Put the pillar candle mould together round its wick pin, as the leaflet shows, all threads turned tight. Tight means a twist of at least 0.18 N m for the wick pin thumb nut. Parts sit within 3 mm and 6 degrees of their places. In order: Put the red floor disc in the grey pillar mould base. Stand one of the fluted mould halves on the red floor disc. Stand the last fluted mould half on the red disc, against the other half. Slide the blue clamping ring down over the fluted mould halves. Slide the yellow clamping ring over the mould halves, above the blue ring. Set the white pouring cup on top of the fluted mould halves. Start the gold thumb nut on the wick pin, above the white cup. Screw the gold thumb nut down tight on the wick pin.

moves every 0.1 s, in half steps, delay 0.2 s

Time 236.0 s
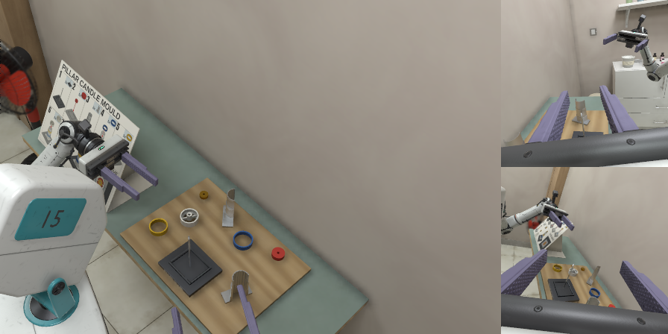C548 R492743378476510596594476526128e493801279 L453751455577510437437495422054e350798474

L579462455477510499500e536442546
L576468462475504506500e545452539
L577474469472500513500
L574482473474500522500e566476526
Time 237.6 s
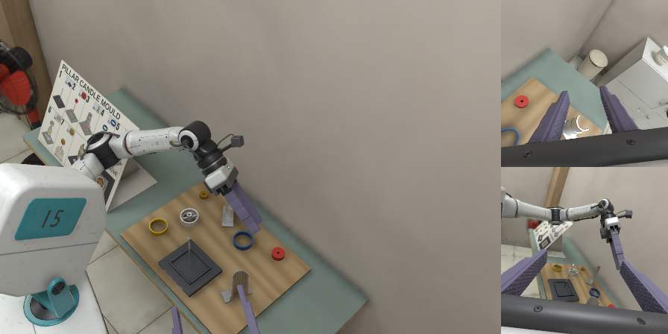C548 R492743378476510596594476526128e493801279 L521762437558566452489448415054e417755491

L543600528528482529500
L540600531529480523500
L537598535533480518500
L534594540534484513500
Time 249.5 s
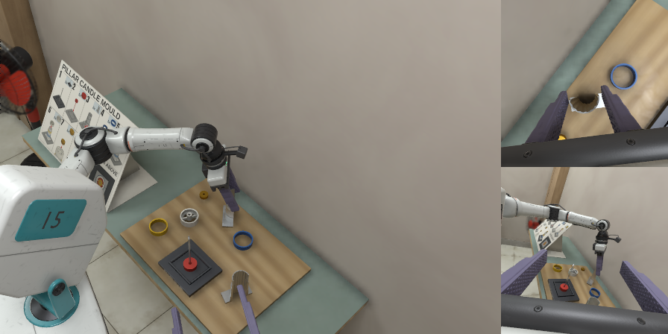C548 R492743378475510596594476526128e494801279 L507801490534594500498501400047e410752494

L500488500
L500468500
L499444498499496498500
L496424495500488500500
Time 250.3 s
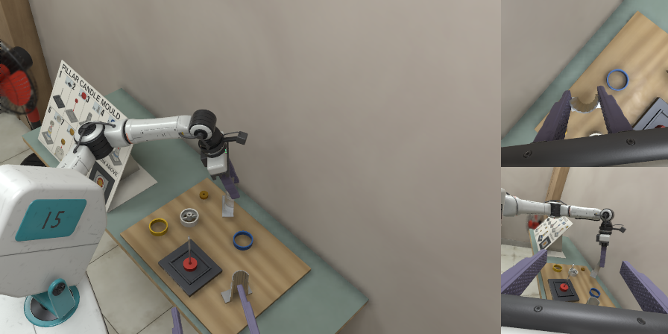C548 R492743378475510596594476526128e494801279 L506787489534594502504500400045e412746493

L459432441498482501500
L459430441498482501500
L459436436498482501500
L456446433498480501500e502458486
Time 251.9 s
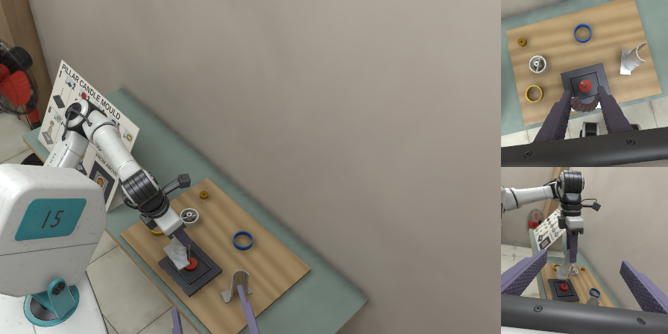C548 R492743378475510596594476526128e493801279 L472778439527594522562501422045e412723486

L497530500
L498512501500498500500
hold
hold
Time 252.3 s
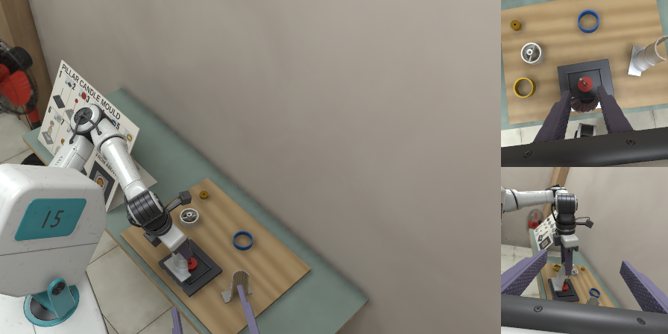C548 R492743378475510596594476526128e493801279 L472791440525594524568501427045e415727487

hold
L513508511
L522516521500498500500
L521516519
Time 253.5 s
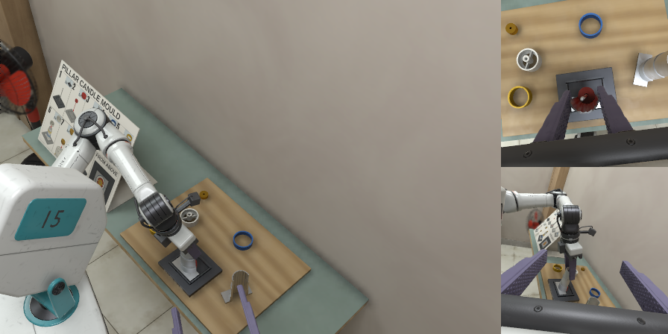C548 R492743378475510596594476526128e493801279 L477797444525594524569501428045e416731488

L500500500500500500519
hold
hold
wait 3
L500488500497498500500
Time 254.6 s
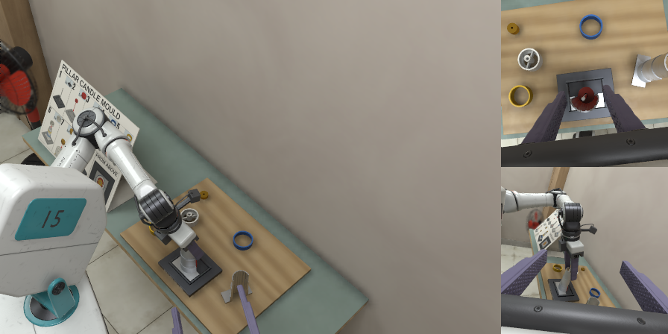C548 R492743378475510596594476526128e493801279 L477794444524594523571499430064e415730488

L526426481482442503500e530456463
L549448469481438504500
L569478460484440505500
L580510454482442503500
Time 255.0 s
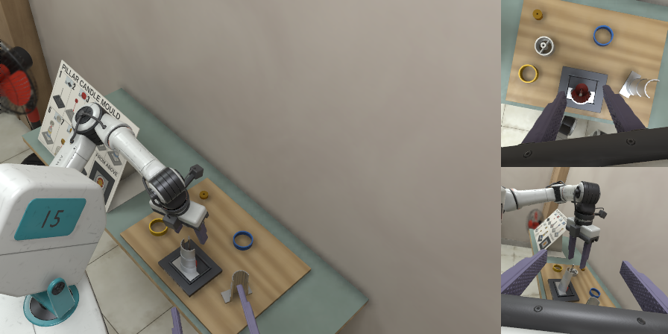C548 R492743378475510596594476526128e493801279 L479777442514597520591495460064e418722482

L582532453482444503500
L577546456484446502500
L569554460486448501500
L555550467487456499500
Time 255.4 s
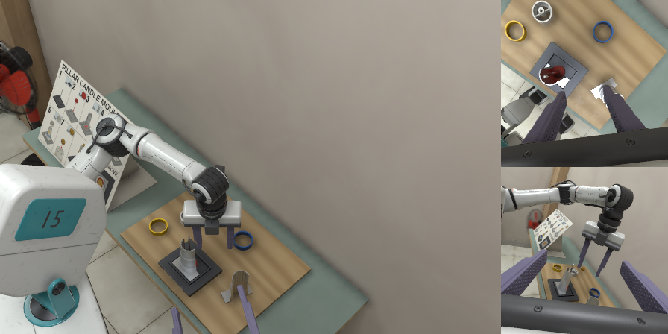C548 R492743378476510596594476526128e493801279 L496777432503599510600497505064e434721470

L541538478490468500500
L525522487494482499500
L511510495
hold
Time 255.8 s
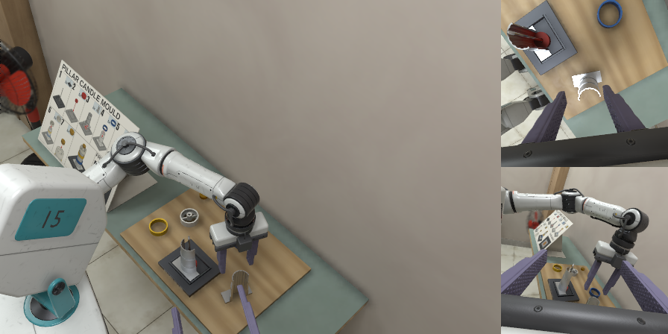C548 R492743378476510596594476526128e493801279 L508787425499600501592500538064e444727462

hold
L502518499
L502538499
L500546500
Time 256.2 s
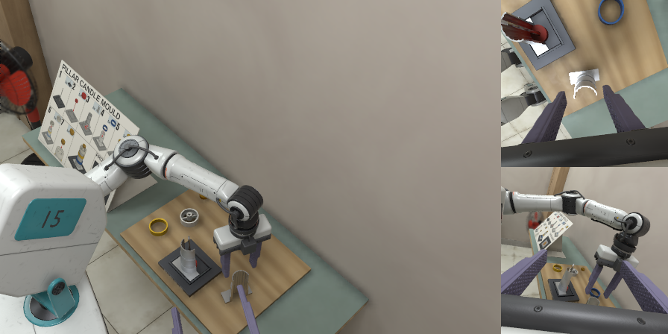C548 R492743378475510596594476526128e493801279 L510788424500600500591500541064e445728461

L500544500
L501538502500498500500
L500532500
L500518500
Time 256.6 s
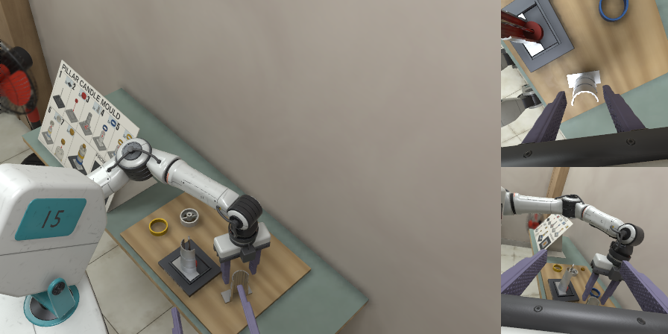C548 R492743378475510596594476526128e493801279 L510796424500600500591500541064e446732463

hold
hold
L500498500500500500475
hold
L500500500
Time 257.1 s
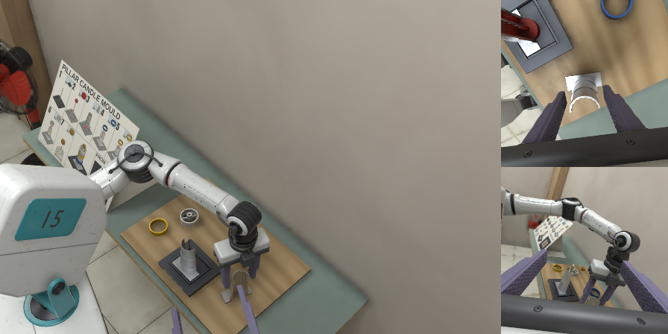C548 R492743378475510596594476526128e493801279 L510802424500600500591500541064e446734463

hold
hold
hold
L500496500
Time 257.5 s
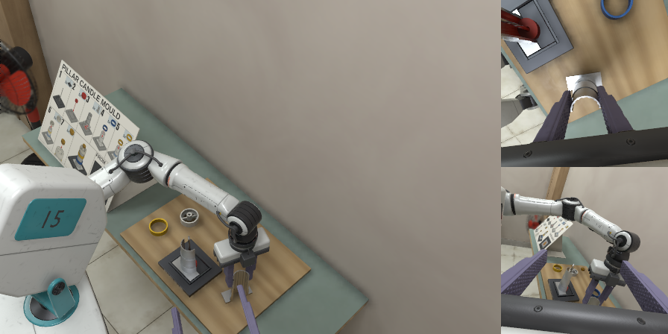C548 R492743378475510596594476526128e493801279 L510802424500600500591500541045e446734463

L500476500500504500493
L500456503500510500504
L495454524500532500500
L491462549500556500500
L484480573500566500500
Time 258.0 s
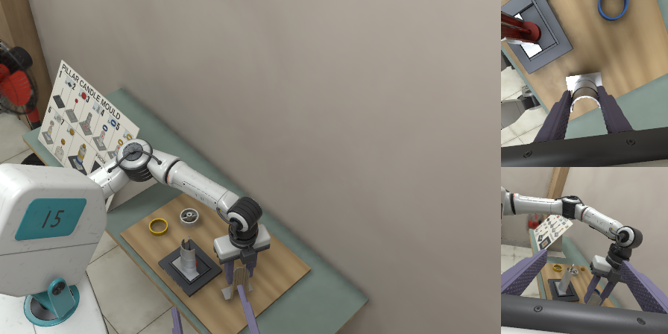C548 R492743378475510596594476526128e493801279 L510797424500600500593500538045e446732463

L476494586500570500500
L458502578500574500500
L440502561500574500500
L423500541501572502500
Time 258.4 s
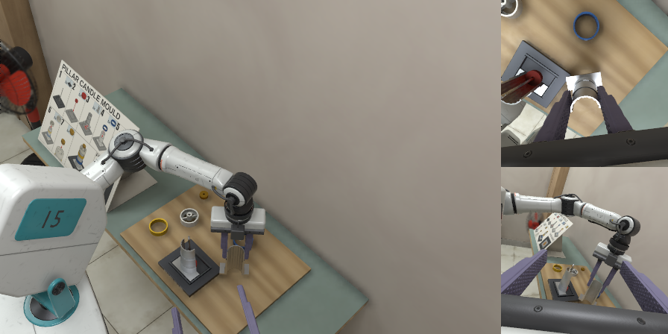C548 R492743378475510596594476526128e493801279 L506792439500600500600500491045e439732471

L414500525501566502500
L429500514501552502500
L451498508498536501500
L477498502500518503500
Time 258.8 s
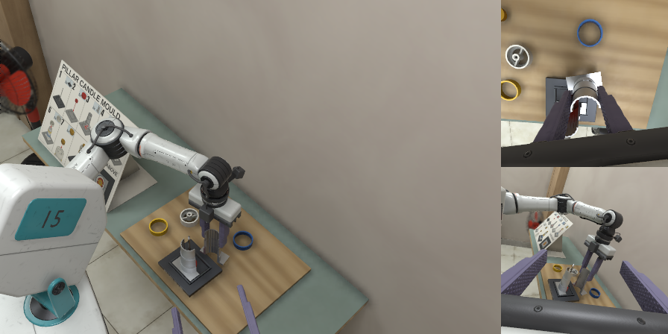C548 R492743378475510596594476526128e493801279 L490792449501600500580500440045e424735484

L493500500
hold
hold
L490506490
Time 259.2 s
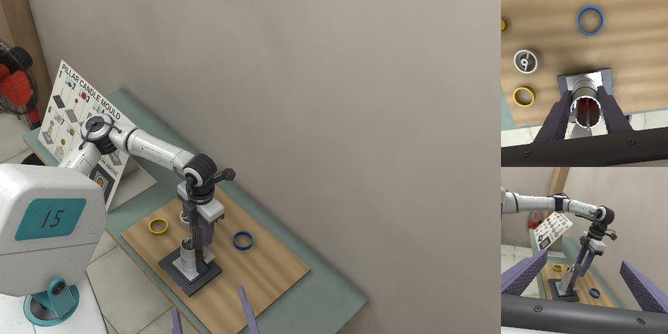C548 R492743378475510596594476526128e493801279 L484792450500600500569500427045e419735487

L483512480499502498500
L483514483
L485512486e494496502
L489510488
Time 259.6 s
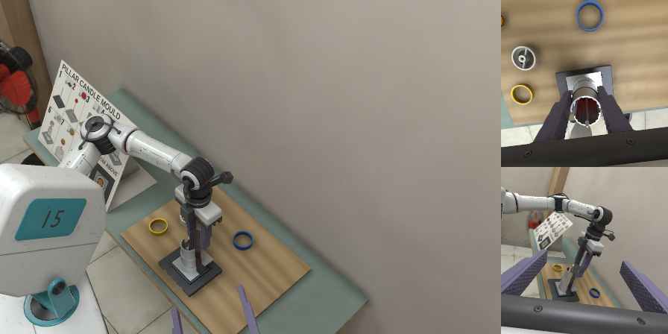C548 R492743378475510596594476526128e493801279 L482794448500600500569500427045e418736488

L491506491
L496508495
L499508498
L500508500
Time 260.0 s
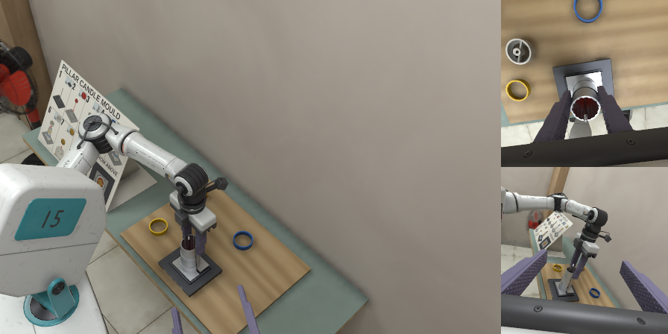C548 R492743378475510596594476526128e493801279 L479796446500600500568500427045e417736488

L500508500
hold
hold
L499500498
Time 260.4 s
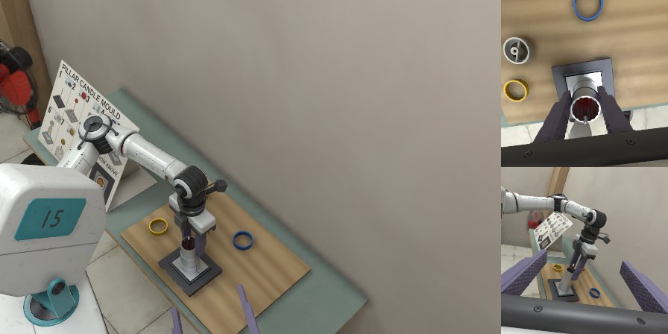C548 R492743378475510596594476526128e493801279 L479798446500600500568500427045e417737488

hold
L500500500500500500529
hold
hold
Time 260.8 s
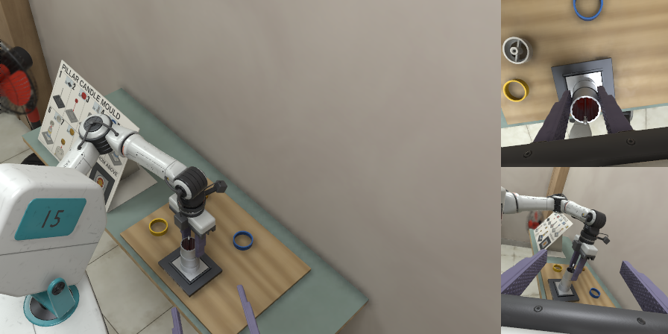C548 R492743378475510596594476526128e493801279 L479798445500600500568500427045e417737489

hold
hold
hold
hold
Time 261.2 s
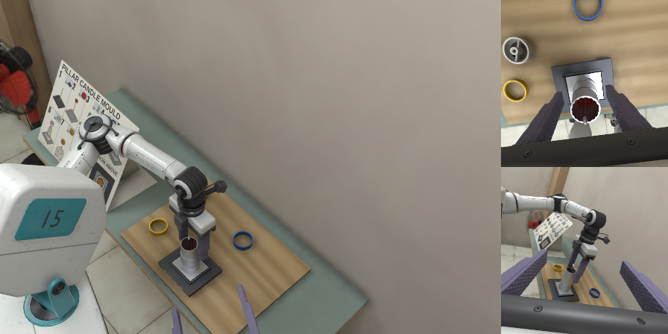C548 R492743378475510596594476526128e493801279 L479798445500600500568500427074e417737488

L508490504502504499500
L518484511502506496500
L538498525506512491500
L559520537509518486500
L571532543511522482500
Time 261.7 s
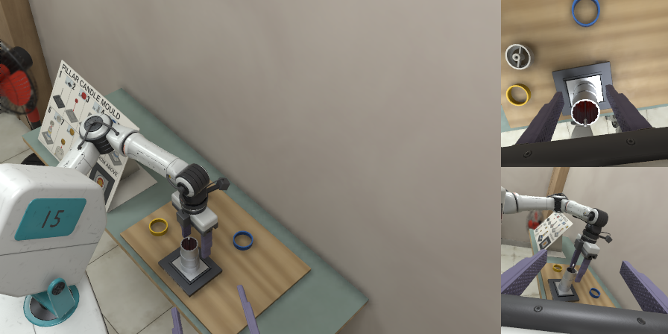C548 R492743378475510596594476526128e493801279 L482796447503600501566499425074e418736488

L573532546510524480500
L573532546510524480500
L573532546513522481500
L571530543513522481500
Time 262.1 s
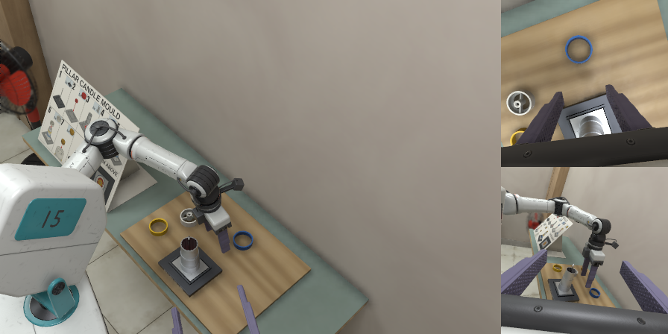C548 R492743378475510596594476526128e493801279 L497803457516598507552498414074e420740488

L564526537510520483500
L548522529508514487500
L531516519505510489500e498504501
L516506508503506493500e498500501
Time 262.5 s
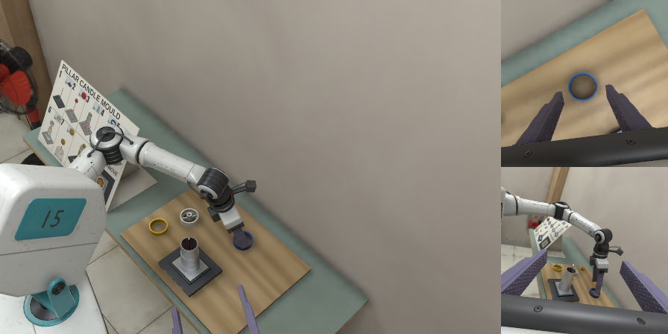C548 R492743378476510596594476526128e493801279 L512809466530595512538500407074e422745488

hold
L500500500
hold
L500504500
L500518500
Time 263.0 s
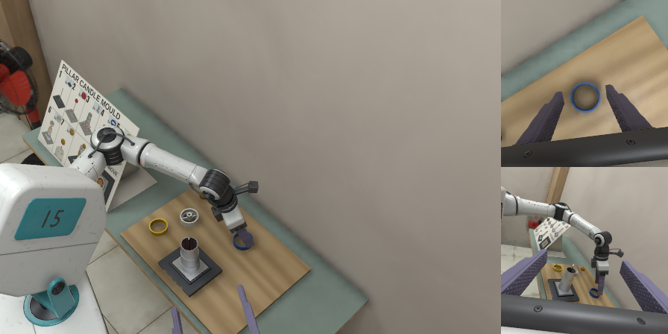C548 R492743378475510596594476526128e493801279 L515811468534593512534500406074e423746488

L500536500
L500542500
L499536498
L499520498
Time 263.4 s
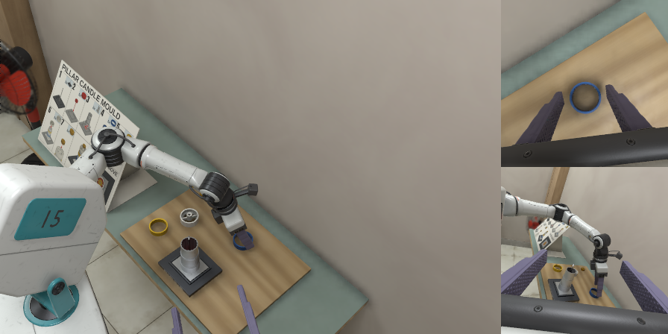C548 R492743378475510596594476526128e493801279 L515815468534593512534500406074e423748488

hold
hold
L500500500500500500478
hold
hold
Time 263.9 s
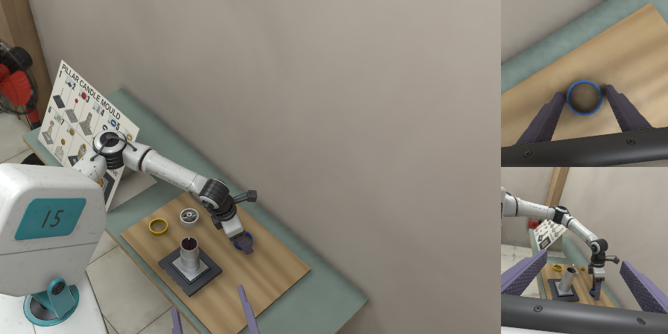C548 R492743378475510596594476526128e493801279 L515820468534593512534500406074e423750488

hold
hold
hold
L500496500
L500478500500500500494
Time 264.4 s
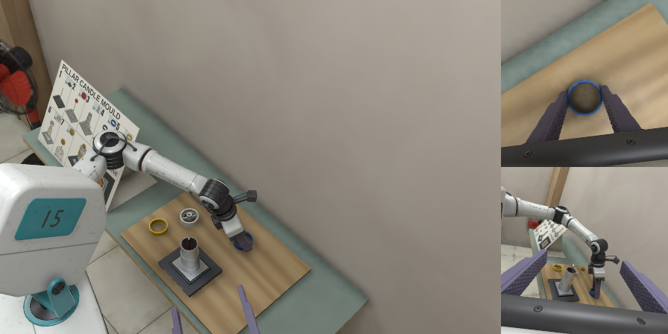C548 R492743378475510596594476526128e493801279 L515820468534593512534500406058e423750488

L500456500
L500434500
L497422500
L486412491
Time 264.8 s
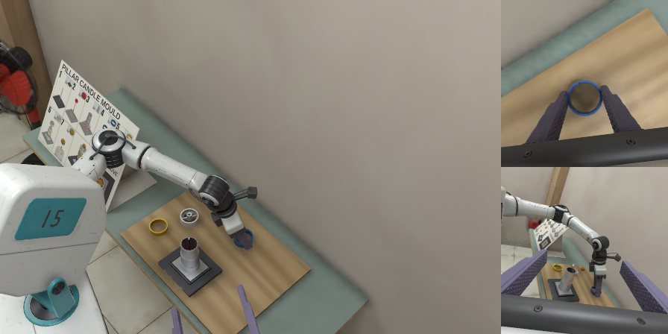C548 R492743378475510596594476526128e493801279 L515815468534593512534500406058e423748488

L472412481e483454500
L458416473
L448422469
L445426466
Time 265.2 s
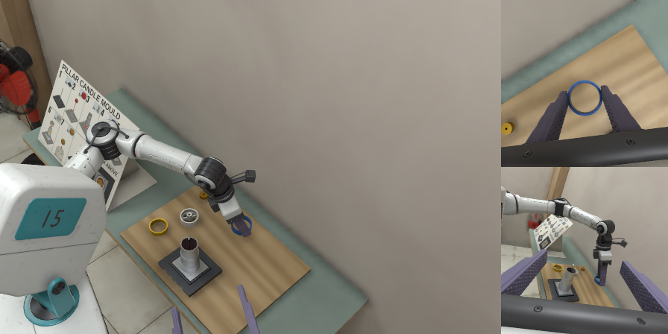C548 R492743378475510596594476526128e493801279 L512796465534593512534500406058e420739488

L443430462
L434450457
L425472451
L423494452e467486506
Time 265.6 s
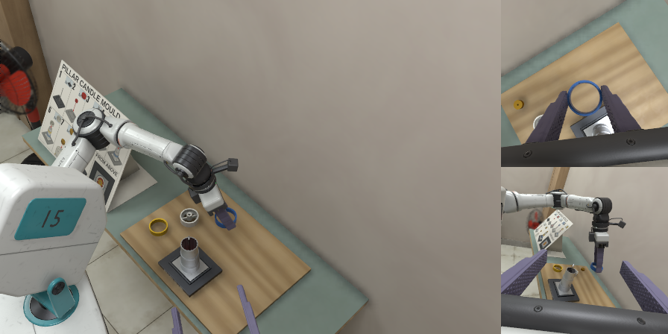C548 R492743378475510596594476526128e493801279 L500779458534593512534500406058e414731489

L427510454e470492507
L443514462e481496504
L462510475
L481506487
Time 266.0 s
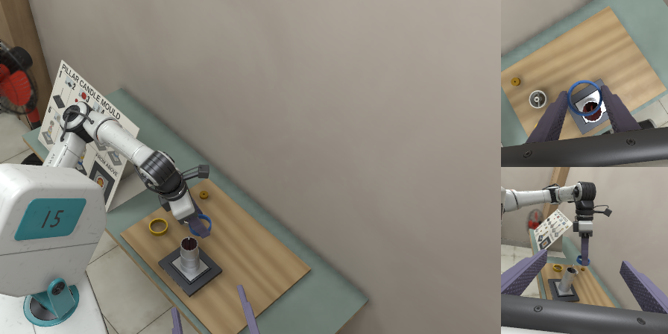C548 R492743378475510596594476526128e493801279 L483776447534593513534500406058e407728490

hold
hold
hold
L502524499
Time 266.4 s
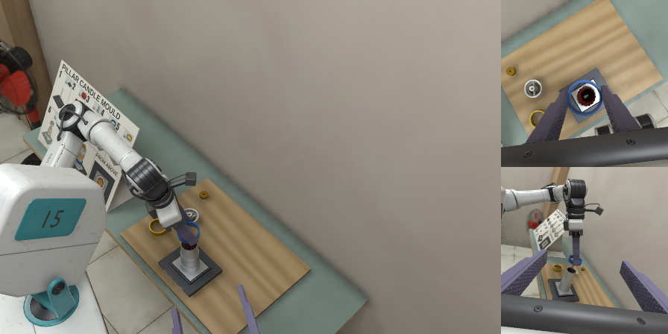C548 R492743378475510596594476526128e493801279 L478778444534593512534500406058e405728490

L502546499
L500550500
L500546500
L500546500
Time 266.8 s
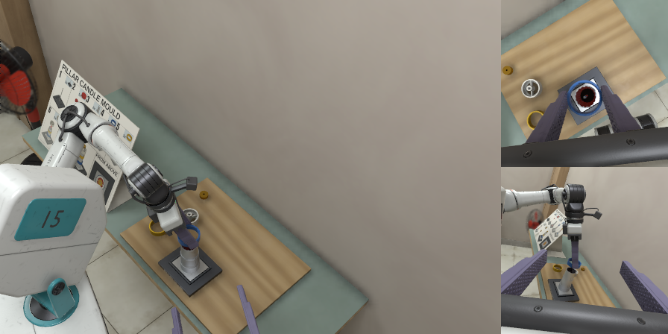C548 R492743378475510596594476526128e493801279 L478783444533593512534500406058e406730491

L500544500
L500540500
L500536500
L500532500
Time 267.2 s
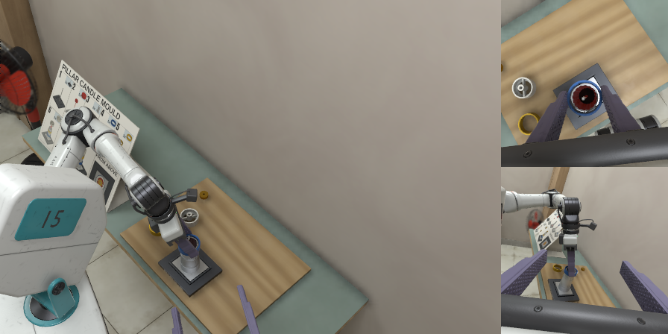C548 R492743378475510596594476526128e493801279 L478793444534593512534500406058e406735492

L500530500
L500536500e501510502
L500542500
L500536500
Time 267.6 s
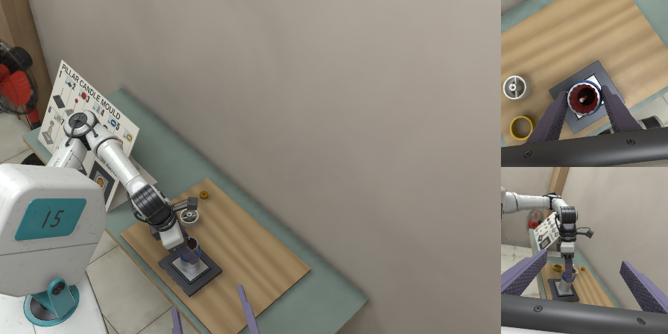C548 R492743378475510596594476526128e493801279 L478801444534593512534500406058e407739493

L500524500
L500512500
hold
hold
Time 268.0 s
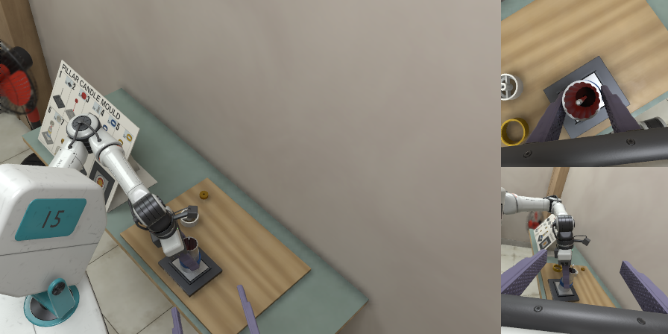C548 R492743378475510596594476526128e494801279 L478808444534593512534500406058e407742493

L500500500500500500513
hold
hold
hold
L500496500
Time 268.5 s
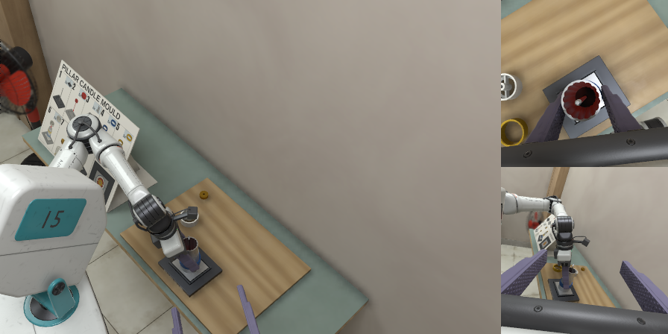C548 R492743378475510596594476526128e494801279 L478809444534593512534500406069e407742493

L500476500
L498452501500498500500
L494428499
L485416496500496503500
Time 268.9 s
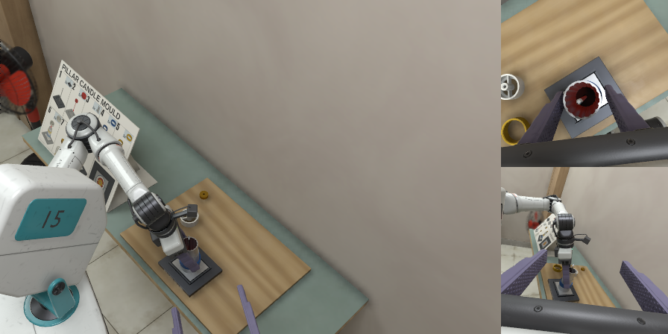C548 R492743378475510596594476526128e494801279 L478807444534593512534500406071e407741493

L455430488e475458496
L427454491500496503500e454472504
L427470528500494503500
L443482568
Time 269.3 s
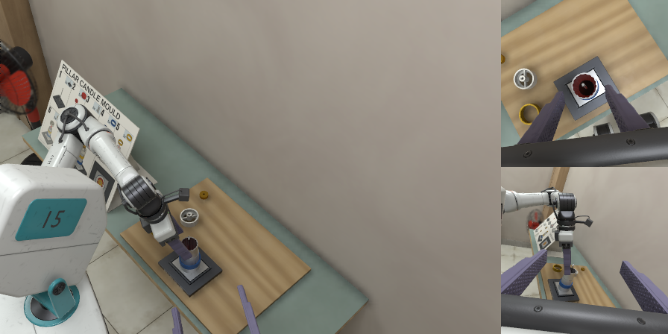C548 R492743378475510596594476526128e493801279 L471789442533594513537500407071e404733492

L459504589498496504500
L467528591498496504500
L473554579500496503500
L477574566501496502500
